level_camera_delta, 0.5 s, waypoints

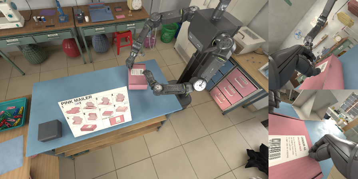R 21 870 788, 8 99 -7, -69 1 -72, 0, tips 12 34 104, 18 42 105, 4 39 104, -11 42 102, -23 44 92. L 154 836 690, -29 67 68, 27 74 -61, 29, tips 13 -17 104, 18 -59 106, 4 -59 105, -11 -59 102, -23 -61 92. Base. Camera 1777, 5 84 54, 100 -6 0

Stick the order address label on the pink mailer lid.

R500503500500500500500t501504499i500498499m500501501r500502501l500501500 L522484464500494500498t500499500i500500500m500500500r500500500l500500500 B500499500
